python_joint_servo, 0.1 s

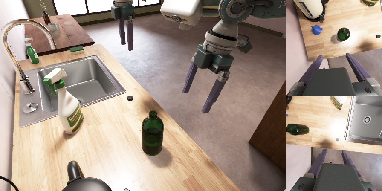R joints 86 13 -82 87 -95 97 -113, 346 -25 1213, 0 0 -100, 11 -99 0, 52. L joints 43 90 -54 132 75 -73 43, 271 307 1167, 21 -1 -98, -2 -100 1, 80. Torso joints 810. Camera 549 582 1471, -31 -71 -63, -91 41 -2
right.servo_j([1.496, 0.227, -1.425, 1.517, -1.651, 1.698, -1.969])
right.gripper.move(0.052)
left.servo_j([0.742, 1.572, -0.935, 2.307, 1.301, -1.270, 0.751])
left.gripper.move(0.080)
torso.move(0.810)

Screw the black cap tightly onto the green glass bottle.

right.servo_j([1.388, 0.264, -1.500, 1.543, -1.748, 1.590, -2.074])
left.servo_j([0.548, 1.664, -1.019, 2.416, 0.942, -0.935, 0.940])
